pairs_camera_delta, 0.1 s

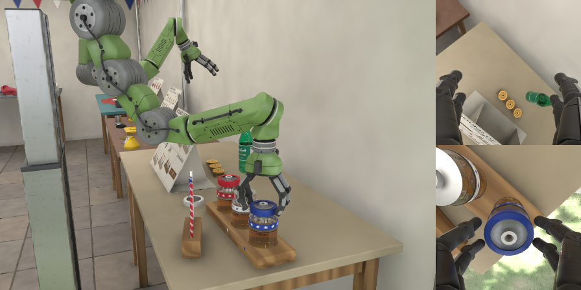R 120 160 995, 2 97 25, 89 10 -45, 74, tips 19 -45 146, 18 45 147, -18 45 147, -18 -45 147. L -74 -328 1766, 45 74 50, 83 -14 -54, 126, tips 18 74 147, 18 -74 147, -18 -74 147, -18 74 147. Base. Camera 543, -1 -97 -25

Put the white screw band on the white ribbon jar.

R: position x=+0 y=+0 z=-1 rotation rx=+0.0 ry=-0.1 rz=+0.1 grip=+14 thumb thumb_x=+0 thumb_y=-6 thumb_z=+0 index index_x=+0 index_y=+7 index_z=+0 middle middle_x=+0 middle_y=+6 middle_z=+0 ring ring_x=+0 ring_y=-7 ring_z=+0 | L: position x=+0 y=+0 z=+0 rotation rx=-0.1 ry=+0.0 rz=+0.0 | base forward=+0 left=+0 turn_left=+0.0
